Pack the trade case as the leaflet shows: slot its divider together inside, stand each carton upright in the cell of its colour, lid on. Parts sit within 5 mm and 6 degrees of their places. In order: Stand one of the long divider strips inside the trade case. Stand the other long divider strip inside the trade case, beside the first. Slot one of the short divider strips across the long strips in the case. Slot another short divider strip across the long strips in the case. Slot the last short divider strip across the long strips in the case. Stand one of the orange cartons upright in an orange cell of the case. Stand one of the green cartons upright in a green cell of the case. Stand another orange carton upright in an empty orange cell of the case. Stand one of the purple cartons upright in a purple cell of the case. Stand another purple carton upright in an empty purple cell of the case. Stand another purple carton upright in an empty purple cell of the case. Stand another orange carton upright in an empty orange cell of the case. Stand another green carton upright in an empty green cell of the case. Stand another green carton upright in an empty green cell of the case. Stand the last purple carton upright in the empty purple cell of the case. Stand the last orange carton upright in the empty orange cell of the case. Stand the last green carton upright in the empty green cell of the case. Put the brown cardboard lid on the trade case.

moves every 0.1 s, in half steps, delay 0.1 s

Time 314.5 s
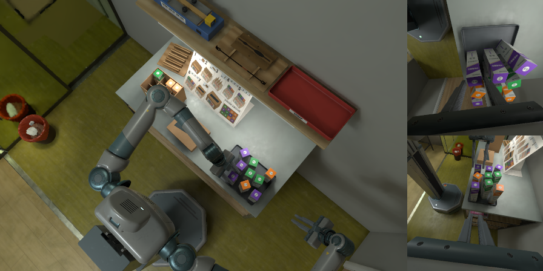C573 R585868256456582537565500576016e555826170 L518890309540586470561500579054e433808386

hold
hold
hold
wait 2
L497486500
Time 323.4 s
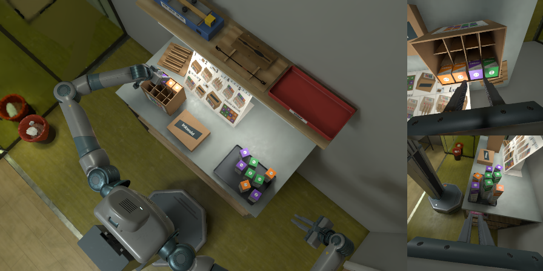C573 R584868257456582537565500576016e556825170 L427883451533586538425500566048e325814396

L581476415500510500500e552470518
L589480406500512500500
L591480402500512500500
L591480402500512500500
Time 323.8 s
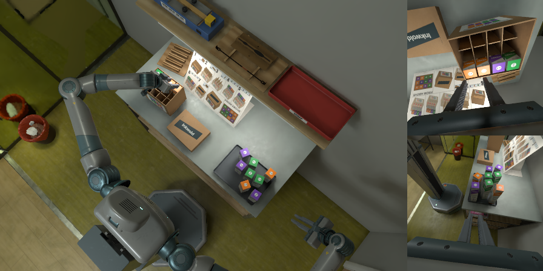C573 R585868257456582537565500576016e556826170 L442879436535586536429499571048e333810398

L591482402499512498500e583468519
L591484402499514498500e591464516
L589486403499514498503
L591486402500514500500
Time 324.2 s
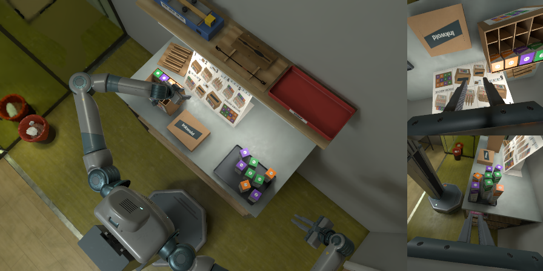C573 R585868257456582537565500576016e556826170 L459876419538586533435500576050e347804402

L591488402500512500500
L591494402498512501500e612474504
L591500402497512500500e611478500
L589504403499514498500e616482493
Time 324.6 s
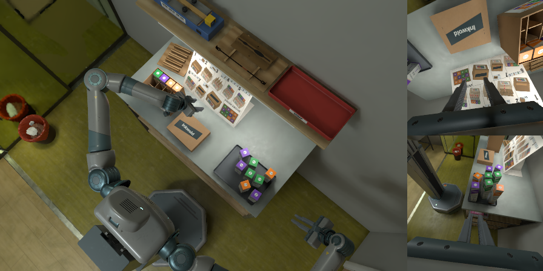C573 R585868257456582537565500576016e556826170 L476874401540587530441499581051e366799403

L591508402499514498500e618490489
L591508402499514498500e619494484
L591510402499512498500e618496479
L589510403499512498500
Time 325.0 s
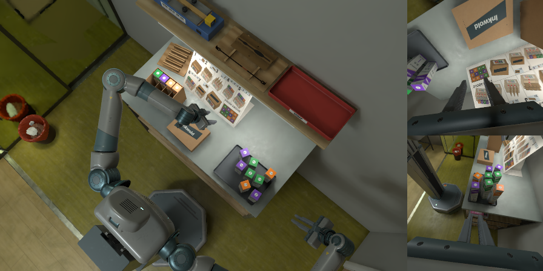C573 R585868256456582537565500576016e556826170 L493876383542587526448500585051e387796402

L590508404500514500500
L590510404500514500500e617506462
L589512403499514498500e615510456
L589512403500512497500e612512451
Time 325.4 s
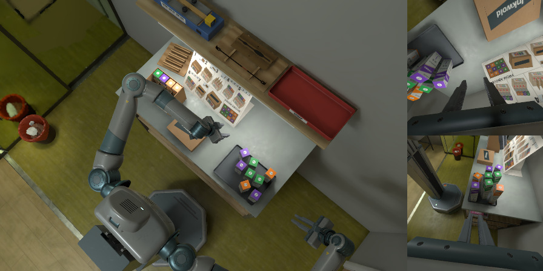C573 R585868256456582537565500576016e556825170 L510878366544587522455500589051e409796396

L589512403500512497500e608516447
L584514407500512497500e603518443
L578516414499512498500e591520444
L558516435
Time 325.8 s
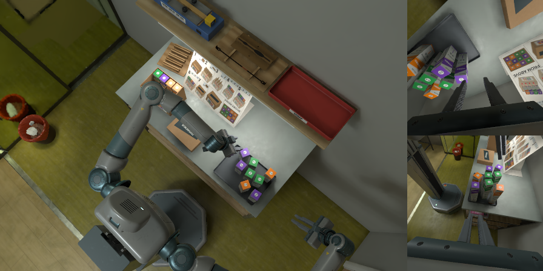C573 R585868256456582537565500576016e555825170 L527881348546587519462500592051e429798386

L540514457499506498500
L518508478
hold
hold
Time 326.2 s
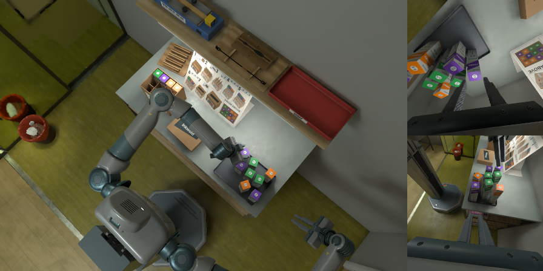C573 R585868256456582537565500576016e555826170 L534884341547587517465500594051e438800380

hold
hold
L497512500501502502500
L497524502
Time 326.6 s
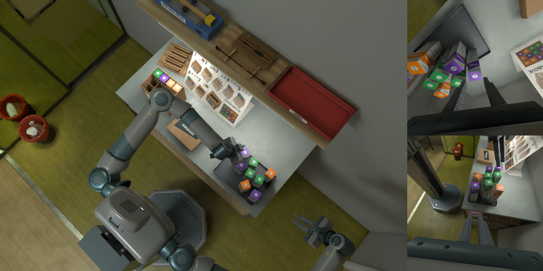C573 R585868256456582537565500576016e555826170 L534884341547587517465500594051e438801380

L497534502
L496530501
L496520501
hold
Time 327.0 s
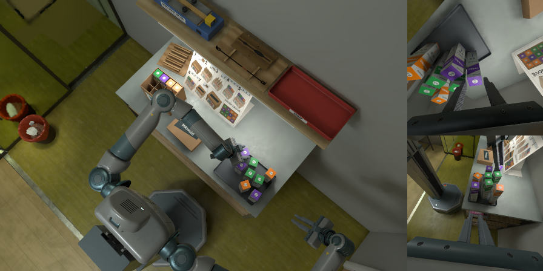C573 R585868257456582537565500576016e555826170 L534889341547587517466500594051e439804380

hold
L496498498502500499487
hold
L497498500
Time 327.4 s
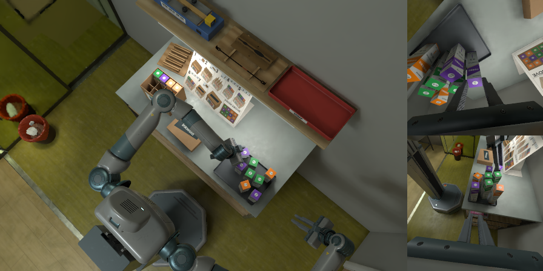C573 R585868256456582537565500576016e555826170 L534890341547587518466499594040e440805380

hold
hold
hold
hold
hold
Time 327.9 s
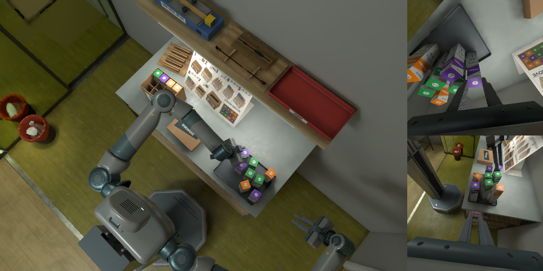C573 R585868256456582537565500576016e556826170 L534890341547587518466499594040e440805380

L497498502500500500500
hold
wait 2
L497486500
L497472500e499480496
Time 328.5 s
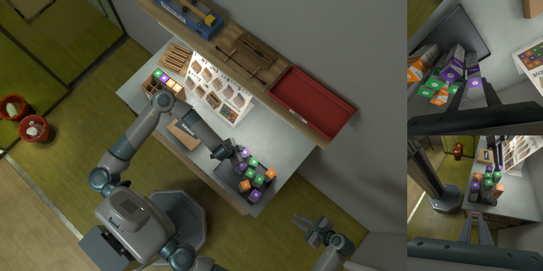C573 R585868256456582537565500576016e556826170 L534890341547587517466500594040e439805380

L492452503e492466496
L485442509500498500500
L468434530500496500500
L450430549500492500500
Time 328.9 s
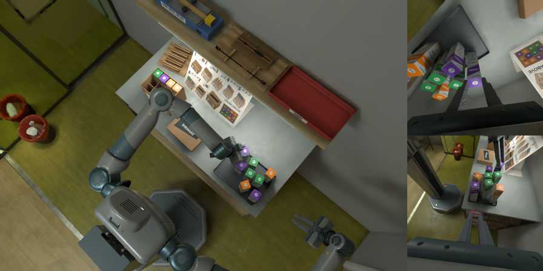C573 R585868256456582537565500576016e555826170 L533884342547587518466499594040e438800380

L433430567500490500500
L424432575500490500500e414456539
L419436578500488500500
L417438579500488500500
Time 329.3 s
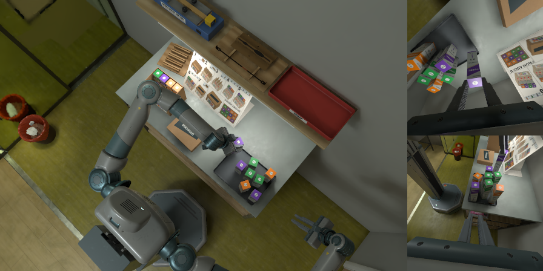C573 R585868257456582537565500576016e555826170 L523871353546587520461499592040e425792387

L415442579500488500500
L413444580500488500500e399476530
L409448578500486500500e398478526
L406452578500486500500e396482523
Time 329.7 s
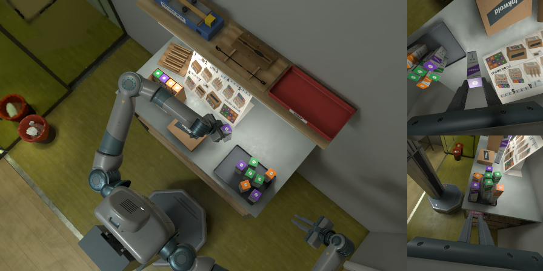C573 R585868256456582537565500576016e555826170 L508861367544587523454500589040e406787394

L405454576500486500500e396490520
L402454576500486500500e395494515
L404452575501486502500e395494511
L404450575501486502500e398498506
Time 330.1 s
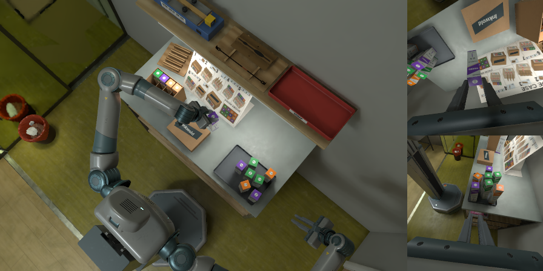C573 R585868256456582537565500576016e555825170 L492852381542586527446500584040e385784397

L405450576501486502500e401502503
L405454576500486500500e400508502
L403462578500488500500e400514499
L400472580500488500500e404522496
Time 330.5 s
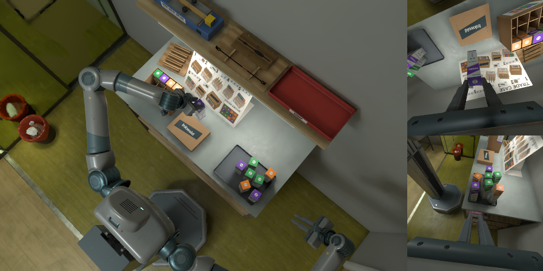C573 R585868256456582538565500576016e556825170 L475844395540587531439500580040e366784398

L399482581500488500500e405530495
L399490581500486500500e411534493
L397496583501486502500e414536491
L399500581501488502500e417538488
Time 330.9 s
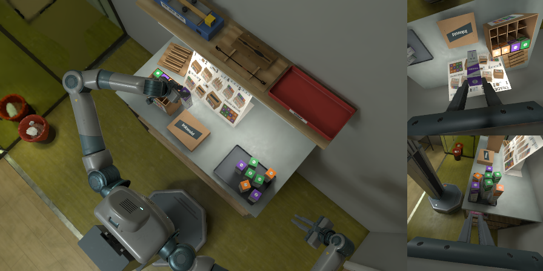C573 R585868256456582537565500576016e556825170 L457840410537587533434500575040e347789397

L399502581500488500500
L400506580500488500500
L403512578500488500500
L413516570501490502500
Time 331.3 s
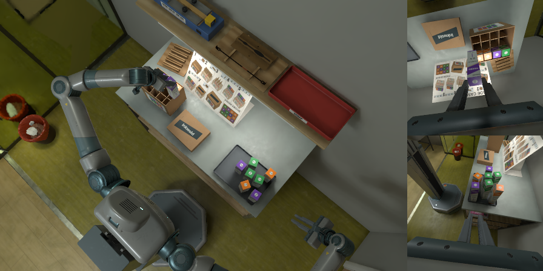C573 R585868257456582537565500576016e556826170 L439840425535587536428500570040e332797395

L434518552501492502500
L456516534
L478508517502496499500
hold
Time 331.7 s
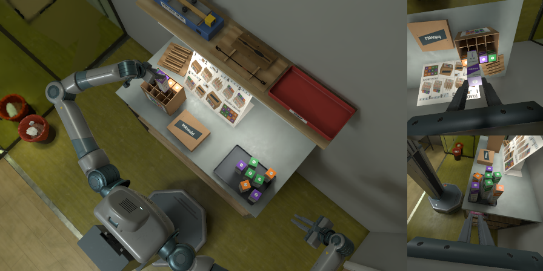C573 R584868257456582537565500576016e556826170 L426844435533587538425500566040e323804393

hold
L498498497
hold
hold
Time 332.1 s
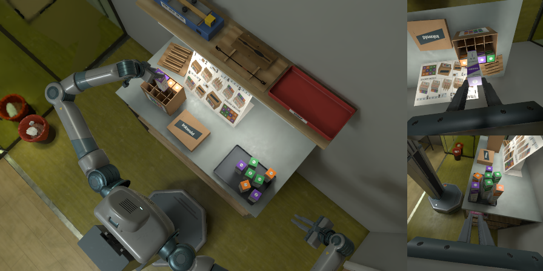C573 R585868257456582537565500576016e556826170 L425844436533586538424500565040e322805392

hold
L499498498
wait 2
L501508494
L501518489504500499500
L501532484510500500500e493506498
L499540483514500499500
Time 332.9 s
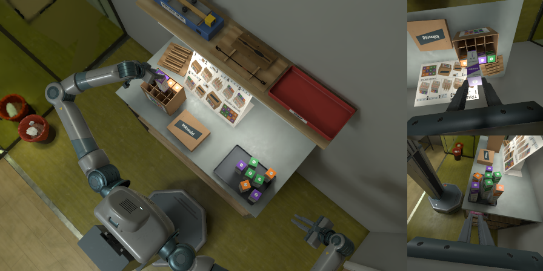C573 R585868257456582537565500576016e556826170 L426846436533586539424499565040e322805392

L500540480517500499500
L498540481516500501500
L499532488513500500500
L498528494
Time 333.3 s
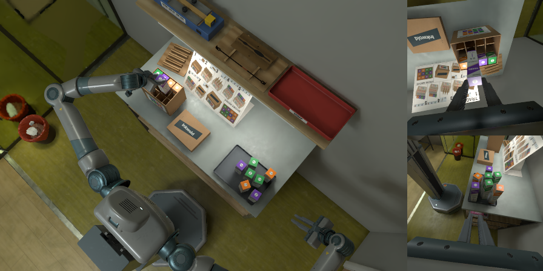C573 R585868257456582537565500576016e556826170 L426853432533582547424493565040e320808392

L498520491503500500500
L499514488
L499510483
L499510483
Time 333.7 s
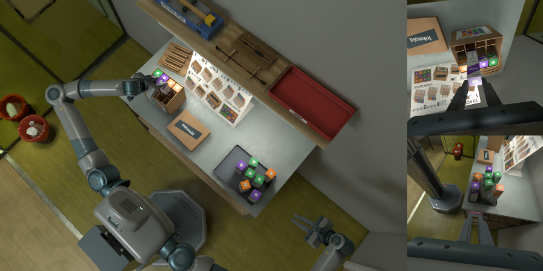C573 R585868257456582537565500576016e556826170 L426858431532580550424490564040e319810392

L497510487
L498510494
hold
hold
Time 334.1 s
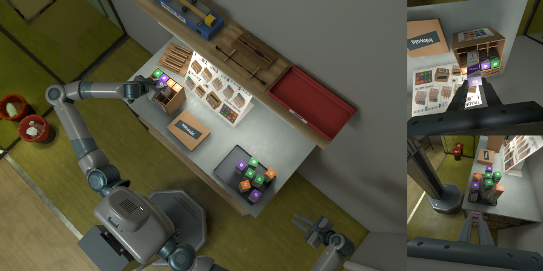C573 R585868257456582537565500576016e556826170 L426860429532580550424490564040e319810392

hold
hold
L496512508494500499500
L496526518489500499500
L495546529480500498500
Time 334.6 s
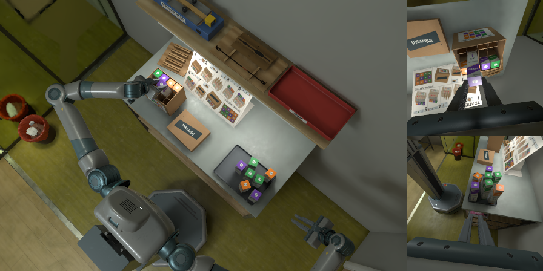C573 R585868257456582537565500576016e556826170 L426861429532581549424491564040e319811392

L494558535478500497500
L495570526483500498500e506512505
L497578512e504514505
L498582501e511516507
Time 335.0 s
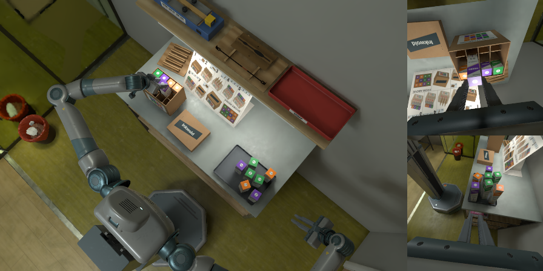C573 R585868257456582537565500576016e556826170 L426871435533586539424500565040e320813393

L496580498
L499564498
L496546498
L499522498
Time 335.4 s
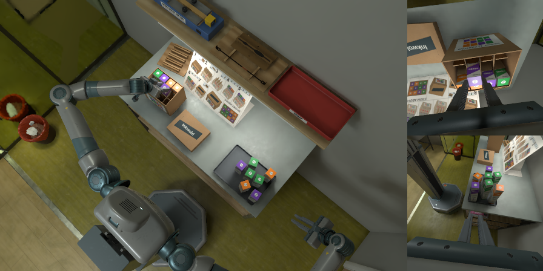C573 R585868257456582537565500576016e556825170 L426886435533586539424500565040e320816393

L499508498500500500507
hold
hold
hold
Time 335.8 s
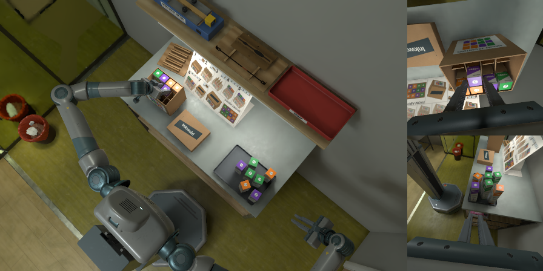C573 R585868257456582537565500576016e556825170 L426889435533586539424500565047e321817394

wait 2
L497482500
L499466496500502500500
L511456484500506500500
L528460468500514500500
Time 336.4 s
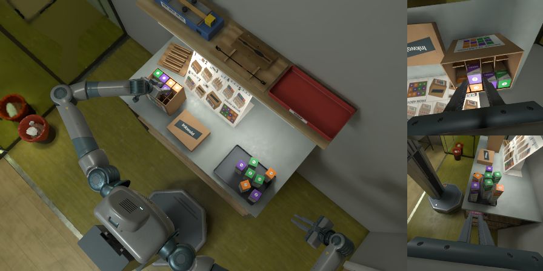C573 R585868257456582537565500576016e556825170 L426885435533586538424500566047e320817393

L553466444500524500500e530474512
L572472424500532500500
L586476408500536500500
L591478402500540500500
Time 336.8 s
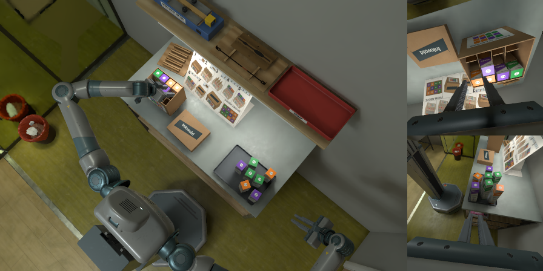C573 R585868257456582537565500576016e556826170 L436879425539586533435500576047e324813395

L590480400500540500500e572468525
L590482400500542500500e577468524
L590482400500542500500e583466522
L590484400499542498503e586472519
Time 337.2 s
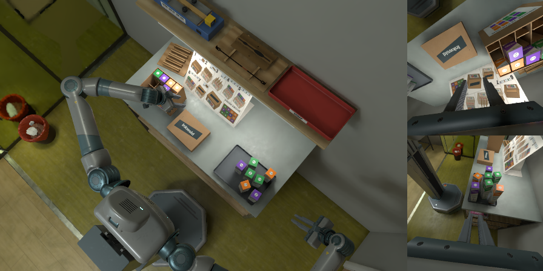C573 R585868257456582537565500576016e556825170 L453876407545586523457499590047e336808399

L590486400499542498500e589472517
L590488400499540498503
L590494400500540500500
L590498400498540501500
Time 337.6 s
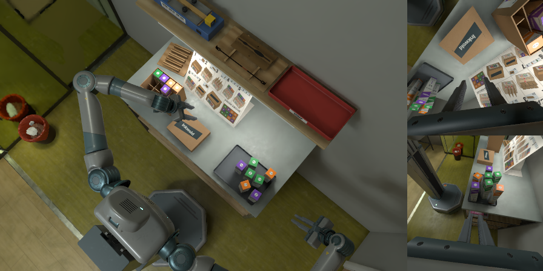C573 R585868257456582537565500576016e556826170 L470874389549586510481499598053e353802403

L588504398500542500500e611488505
L587506400499542498500e611490500
L585508401499542498500e613496496
L585510401499540498500e613504493
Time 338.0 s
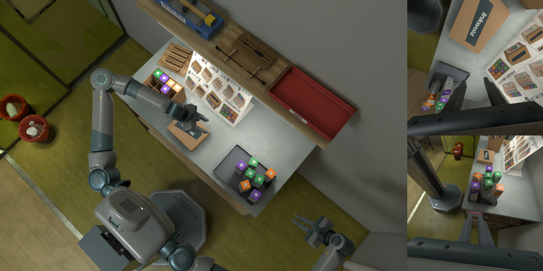C573 R585868256456582537565500576016e556826170 L487875371550587497507499600053e373799404

L585510401499540498500e619508486
L585512401500540500500e618510482
L586510403500540500500e620514475
L585512401500540500500e619524471
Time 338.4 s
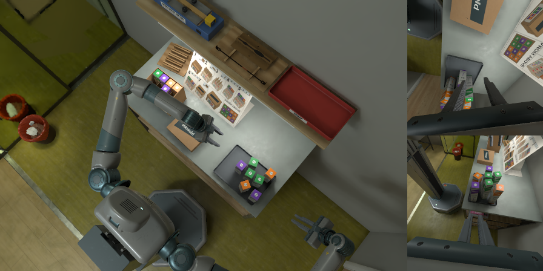C573 R585868256456582537565500576016e556825170 L503877353547587484532500595053e394800401

L585512401499540498500e614528467
L584514402499540498500
L578516409500538497500
L571518415500536497500
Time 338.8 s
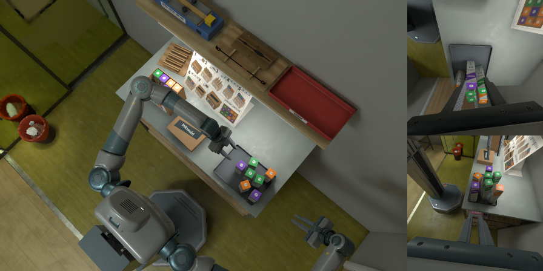C573 R585868256456582537565500576016e556825170 L519880335541587473555500583053e416804395

L554516435499526498500
L535514457499518498500e554524471
L516508478e526510485
Le514506492
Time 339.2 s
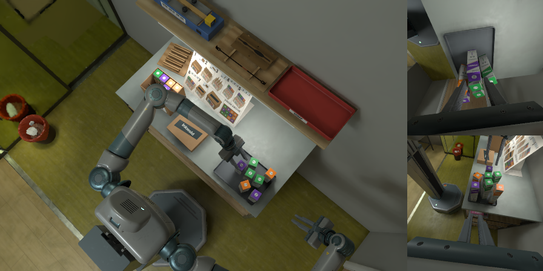C573 R585868256456582537565500576016e555825170 L529883324536587466568500573053e430810389

hold
hold
hold
L496512501
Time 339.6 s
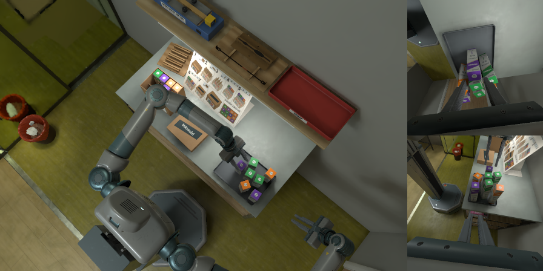C573 R585868256456582537565500576016e555826170 L529884323537587466568500573053e431810388

L494524502
L492532503500498500500
L495528504
L496518501
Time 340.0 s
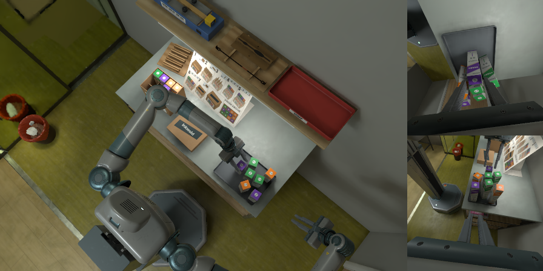C573 R585868256456582537565500576016e555826170 L529888324537587466568500574053e431813388

hold
hold
L497498500502500499485
hold
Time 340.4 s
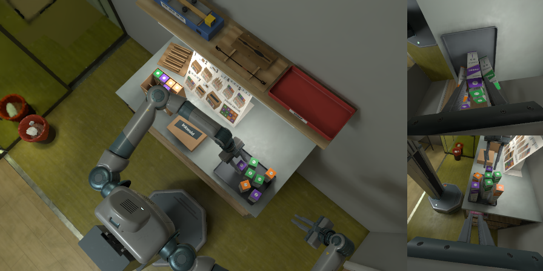C573 R585868256456582537565500576016e555826170 L529890324537587466568500574053e431814388

hold
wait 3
L497486500
L496470501
L491454505
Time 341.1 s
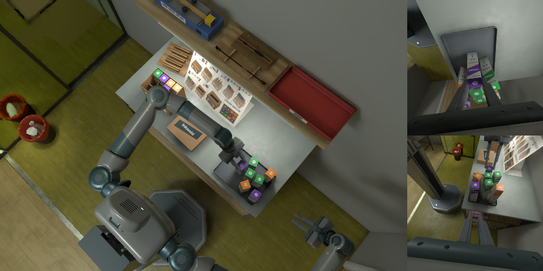C573 R585868256456582537565500576016e555826170 L529890324537587467568500574040e431814388

L483444511500496500500e484466505
L462440529500490500500e458456518
L440438547500484500500e434454529
L421442564500480500500e411460539
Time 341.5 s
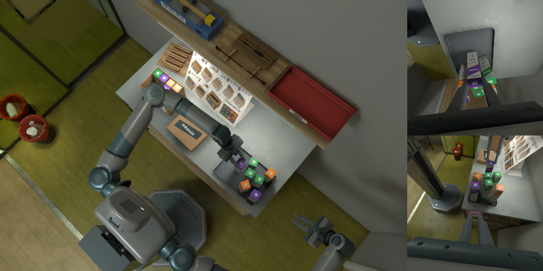C573 R585868256456582537565500576016e555825170 L526881326538587468566500575040e427807390

L411444572500478500500e397460540
L406448578498474501500e391464536
L405452579498474501500e385464531
L407454582500472500500
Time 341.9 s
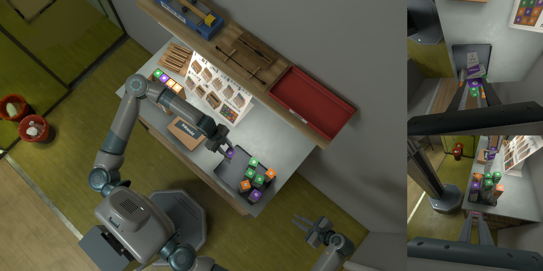C573 R585868257456582537565500576016e555826170 L511871338542587473554499584040e409799397

L407458585500472500500
L408462587500470500500
L409466591500468503500e383490512
L408468594501466502500e387490504
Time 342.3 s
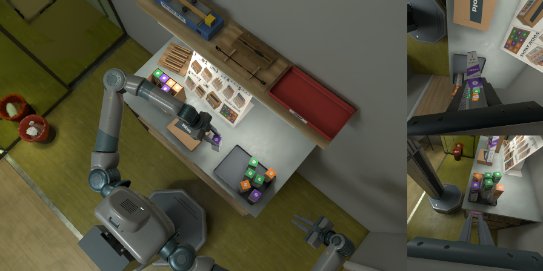C573 R585868256456582538565500576016e555826170 L495863354547586481538500592040e386795402

L410470596501464502500e386494500
L411470597500464500500e388502496
L412470599500464500500e393506492
L415466599500464500500e400508489
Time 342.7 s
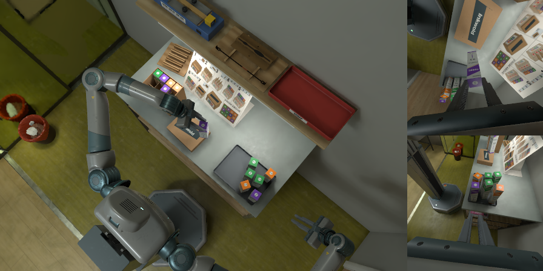C573 R585868256456582537565500576016e556826170 L479858371549587492517500599040e364794402

L414464597500464500500e408510486
L414458595500464500500e412510482
L413452593500466500500e418510480
L414450592501466502500e426510479
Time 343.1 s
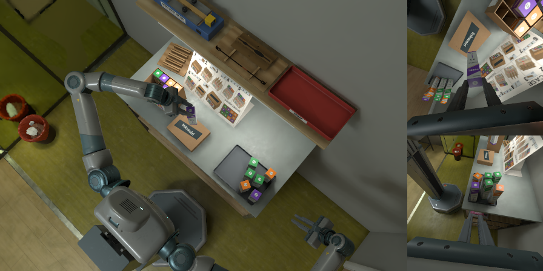C573 R585868257456582537565500576016e556825170 L464851389550586503494500600040e345796399

L413450590501468502500e433510479
L412456592501466502500e438514479
L410462596500466500500e441518480
L408472597500464500500e445522482
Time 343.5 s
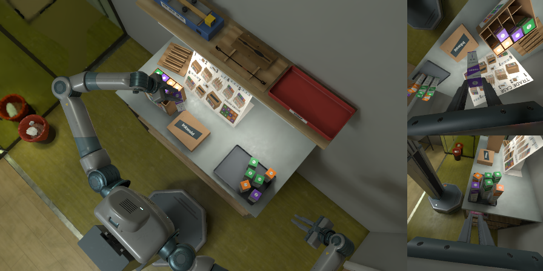C573 R585868257456582537565500576016e556826170 L448843406548587513474500596040e331798395

L406482598500464500500e451524482
L406490598501462502500e454524483
L408496600501462502500e461526485
L409502601501462502500e467524487
